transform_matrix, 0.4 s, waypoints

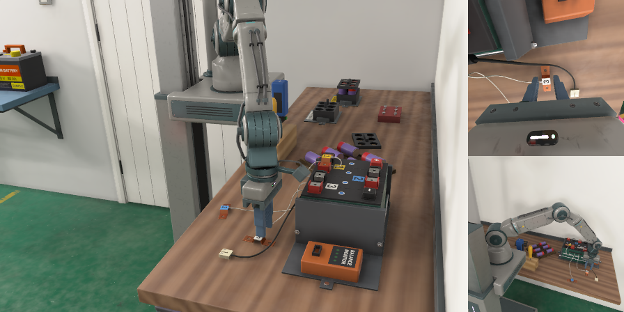R 339 -569 42, 0 -1 -100, -6 -100 1, 30. Base. Camera 615 -1373 583, -35 85 -40, 93 36 -6
matrix: 0.998 -0.060 -0.003 0.339 -0.060 -0.998 -0.008 -0.569 -0.003 0.008 -1.000 0.042; gripper: 0.030
base: 0.000 0.000 0.000

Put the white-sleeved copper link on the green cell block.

matrix: 0.998 -0.061 -0.003 0.339 -0.061 -0.998 -0.007 -0.568 -0.003 0.007 -1.000 0.018
